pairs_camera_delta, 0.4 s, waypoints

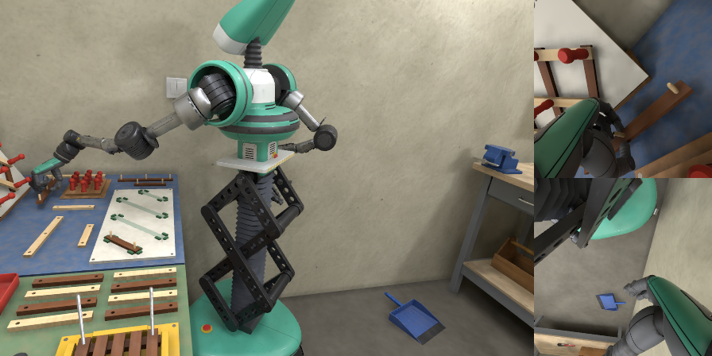R 81 66 1547, 90 42 -9, -34 82 46, 96, tips 15 -12 123, 21 106 124, 4 106 125, -13 107 122, -28 104 102. L -800 55 1228, -3 99 14, 93 -2 36, 7, tips 17 -30 106, 18 -61 108, 6 -44 68, -10 -41 60, -22 -40 55. Base. Camera 557, 9 -94 -34

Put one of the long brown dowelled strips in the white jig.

R: position x=+0 y=+0 z=+0 thumb thumb_x=+0 thumb_y=+0 thumb_z=+0 index index_x=+0 index_y=+0 index_z=+0 middle middle_x=+0 middle_y=+0 middle_z=+0 ring ring_x=+0 ring_y=+0 ring_z=+0 | L: position x=+11 y=-59 z=-33 rotation rx=+0.7 ry=+6.0 rz=+1.6 grip=-2 thumb thumb_x=+0 thumb_y=-1 thumb_z=-1 index index_x=+0 index_y=+3 index_z=-1 middle middle_x=+0 middle_y=+0 middle_z=+0 ring ring_x=+0 ring_y=+0 ring_z=+0 little little_x=+0 little_y=+0 little_z=+0 | base forward=+0 left=+0 turn_left=+0.0
